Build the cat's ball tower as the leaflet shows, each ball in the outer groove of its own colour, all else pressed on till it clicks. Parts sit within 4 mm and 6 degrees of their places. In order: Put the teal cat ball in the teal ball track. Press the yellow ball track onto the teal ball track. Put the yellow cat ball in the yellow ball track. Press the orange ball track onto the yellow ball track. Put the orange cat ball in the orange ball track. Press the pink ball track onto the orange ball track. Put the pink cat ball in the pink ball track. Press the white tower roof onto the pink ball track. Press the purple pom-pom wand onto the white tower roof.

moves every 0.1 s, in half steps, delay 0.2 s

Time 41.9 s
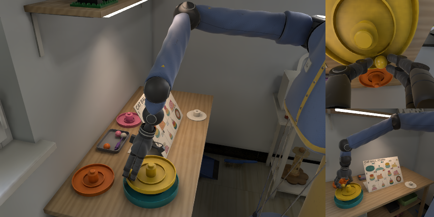C530 R471679443469595494478486403038t500469677i515530678m485529678e526551541

Rt500498500
hold
R501494497
R501480497
R499462498
R484444503503500497500
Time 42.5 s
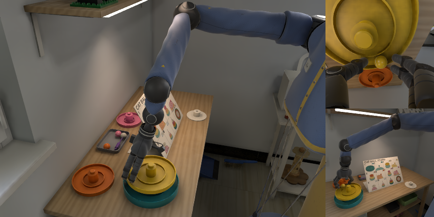C530 R471679443469595494478486403058t500459677i515539678m485539679e526550541

R463438508504500492500e503468489
R433454513505500490500e500480473
R411478518507502489500e497500457
R401502519507502489500e494518441
R401512519507500489500e493530427
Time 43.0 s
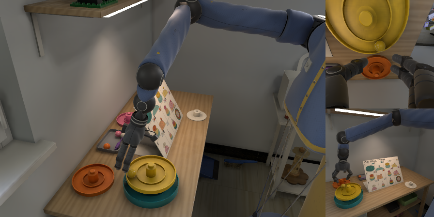C530 R463667445473596496478489403058t500459677i515540678m485539679e527543540

R408518520507500489500e495538420
R416520519506500492500e497542413
R427522515505500496500
R441526513506500498500
R463528508504502499500
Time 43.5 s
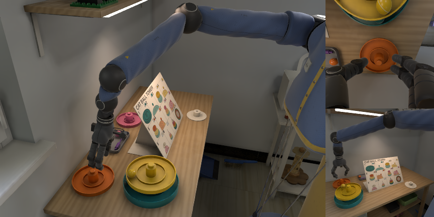C530 R438670451485599501477497403058t500459677i515540678m485539679e526550522

R480530502
R492518502
R500506500
R504498499
hold
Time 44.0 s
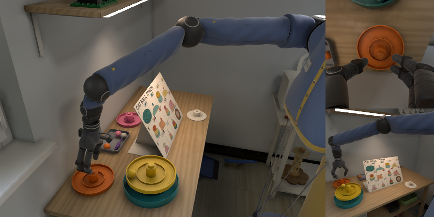C530 R428678453487599503476500403058t500459677i515540678m485539679e526559509

hold
hold
hold
R504498501
hold
hold
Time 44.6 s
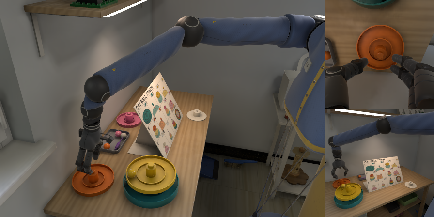C530 R428678453486599504476500403058t500459677i515540678m485539679e526559509

hold
R502520499t500506500i500495500m500494500
R503544501
R504556499t500506500i500495500m500494500
R504550499t500502499i500499500m500498499
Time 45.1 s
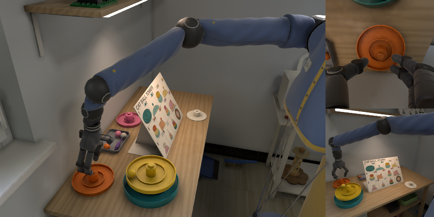C530 R429681453486599504476500403053t500462677i515537678m485537679e526560509

R506542498t500505499i500496500m500496499
R504530501t500501500i500498500m500499500
R502516499
R502502499500498500500t500498500
R502498499
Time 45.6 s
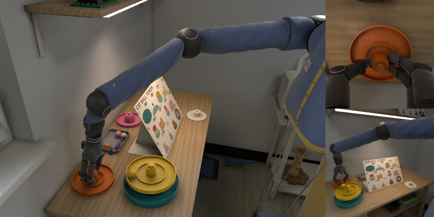C530 R429693453487599504476500403042t500467676i515533678m485532678e527569507

hold
hold
Rt500504500i500496500m500495500
Ri500495500
Rt500505500i500495500m500495500
Rt500505500i500495500m500496500
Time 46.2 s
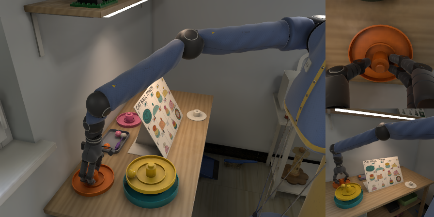C530 R429693453487599503477500403043t500467676i515532678m485531678e527570506

Rt500506499i500496499m500495499
Rt500517494i500488496m500486495
Rt500527489i500480493m500478492
Rt500524490i500482494m500481493
R503492501t500524491i500481494m500480494
R503478501t500523491i500482494m500481494
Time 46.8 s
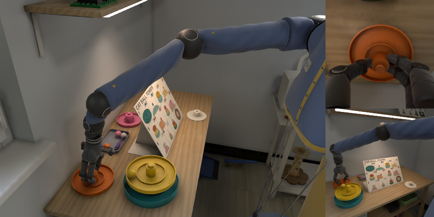C530 R429693453487599503477500403032t500472676i515527677m485526678e527570506

R503458501
R506434500t500522492e497460505
R515414499e497440516
R535406497499500498500
R555408495i500483495m500482494
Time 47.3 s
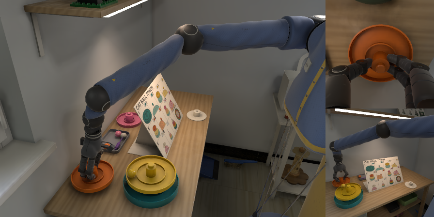C530 R429686453486599503477500403031t500472676i515527677m485526678e526564509

R575422492t500521492
R589436490e503444556
R601454488e505454553
R607466486e505466549
R611474487
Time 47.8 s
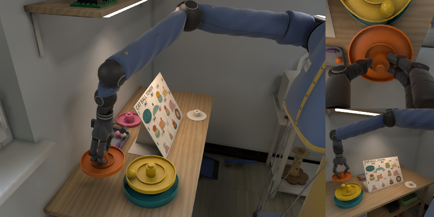C530 R444665452486599503477500403032t500472676i515527678m485526678e526545525

R609476486
R605478487
R601480486501502497500e504484520
R590486486e505478509
R577494485e508460493
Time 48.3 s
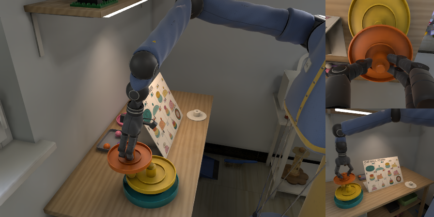C530 R472657449486599503477499403032t500472676i515527678m485526678e528537538

R556510490e505476490
R538520494e499500492
R522518495e496518499
R508504498e497510499
hold
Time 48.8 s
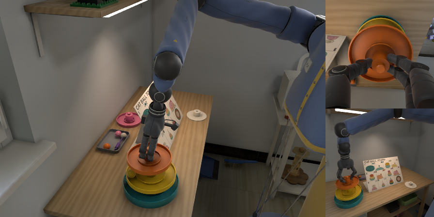C530 R489658447486599504476500403032t500472676i515527678m485526678e529530538

hold
hold
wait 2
R501498496
hold
hold
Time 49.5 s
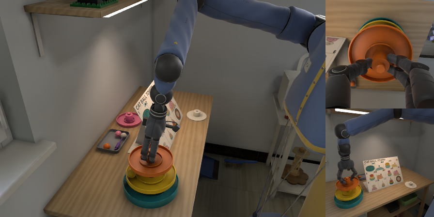C530 R490659447487599503476500403032t500472676i515527678m485526678e529531538

hold
R502504499
R502512499498500501500
R502518499
R502520499
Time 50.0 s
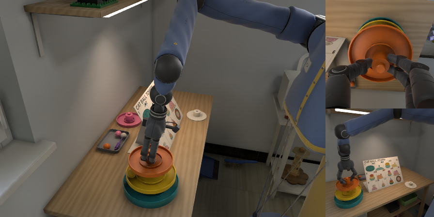C530 R490660447487599503476500403032t500472676i515527678m485526678e529531538

R501520497
R501518497
R502520499
R502522499
R502528499
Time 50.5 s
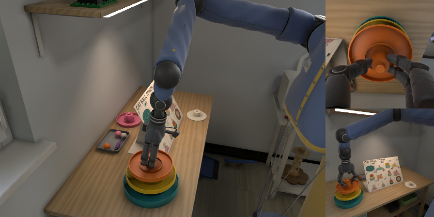C530 R490666447487599503476499403031t500472676i515526678m485526678e528536538

R501532497t500522492m500482494
R502532499t500525491i500481494m500480494
Rt500528489i500479493m500478493
Rt500531488i500477493m500476492
hold
